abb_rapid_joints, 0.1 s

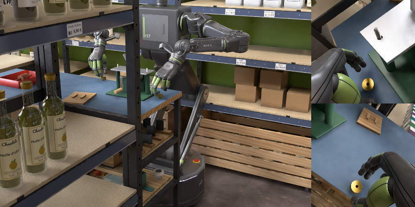R joints 77 64 -88 139 47 -65 77, 384 -152 39, -3 19 -98, 99 15 0, 43, tips 15 17 124, 24 75 126, 6 75 125, -10 40 66, -22 39 60. L joints 66 67 -70 110 67 -55 41, 502 258 37, -3 -19 -98, -99 14 1, 65, tips 15 -7 124, 24 -88 125, 6 -86 125, -10 -41 66, -21 -40 59. Torso joints 360. Base. Camera 2108 1171 607, -82 -48 -32, -50 86 -1
T_ROB_R: MoveAbsJ [76.7,64.4,-87.9,138.8,46.5,-65.3,77.2], vmax, fine, tool0;
T_ROB_R: g_MoveTo 43.1;
T_ROB_R: Set_thumb [15.3,17.4,124.2];
T_ROB_R: Set_index [23.5,75.5,125.5];
T_ROB_R: Set_middle [6.4,75.4,125.2];
T_ROB_R: Set_ring [-9.8,40.4,66.1];
T_ROB_R: Set_little [-21.5,39.0,59.7];
T_ROB_L: MoveAbsJ [65.8,66.8,-70.0,109.8,66.6,-54.9,41.3], vmax, fine, tool0;
T_ROB_L: g_MoveTo 64.7;
T_ROB_L: Set_thumb [15.1,-7.3,124.4];
T_ROB_L: Set_index [23.6,-87.8,125.1];
T_ROB_L: Set_middle [6.3,-86.1,125.1];
T_ROB_L: Set_ring [-9.6,-40.6,65.8];
T_ROB_L: Set_little [-21.1,-39.6,59.2];
Set_torso [359.9];
Set_base [0.0,0.0,0.0];

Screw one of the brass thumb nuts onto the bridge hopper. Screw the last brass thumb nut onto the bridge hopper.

T_ROB_R: MoveAbsJ [74.7,63.6,-88.7,138.3,43.5,-64.7,78.2], vmax, fine, tool0;
T_ROB_R: g_MoveTo 36.1;
T_ROB_R: Set_thumb [15.3,20.9,124.2];
T_ROB_R: Set_index [23.5,70.5,125.5];
T_ROB_R: Set_middle [6.4,70.4,125.1];
T_ROB_R: Set_ring [-9.9,40.1,65.7];
T_ROB_R: Set_little [-21.3,39.0,59.7];
T_ROB_L: MoveAbsJ [64.5,66.7,-70.5,109.8,64.9,-53.6,41.9], vmax, fine, tool0;
T_ROB_L: g_MoveTo 42.8;
T_ROB_L: Set_thumb [15.1,-19.4,124.4];
T_ROB_L: Set_index [23.6,-74.8,125.1];
T_ROB_L: Set_middle [6.3,-74.0,125.1];
T_ROB_L: Set_little [-20.9,-39.6,59.4];
Set_base [-0.2,0.1,0.0];
